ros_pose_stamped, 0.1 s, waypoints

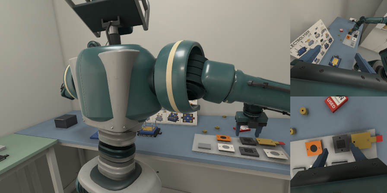R 493 -345 59, 33 11 -94, 30 -95 -1, 70. L 330 230 428, 48 -67 -56, -85 -51 -12, 110. Base. Camera -317 -357 419, 79 58 -20, 58 -81 -8
right_pose: {position: {x: 0.4933, y: -0.3451, z: 0.0587}, orientation: {x: -0.973, y: -0.149, z: -0.174, w: 0.030}}
right_gripper: {position: 0.0700}
left_pose: {position: {x: 0.3303, y: 0.2305, z: 0.4283}, orientation: {x: 0.754, y: -0.461, z: 0.432, w: 0.183}}
left_gripper: {position: 0.1100}
base: {forward: 0.0000, left: 0.0000, turn_left: 0.000}

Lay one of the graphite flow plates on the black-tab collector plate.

right_pose: {position: {x: 0.5067, y: -0.3491, z: 0.0571}, orientation: {x: -0.976, y: -0.127, z: -0.175, w: 0.026}}
left_pose: {position: {x: 0.3304, y: 0.2306, z: 0.4277}, orientation: {x: 0.754, y: -0.461, z: 0.432, w: 0.183}}
base: {forward: -0.0005, left: 0.0003, turn_left: 0.000}
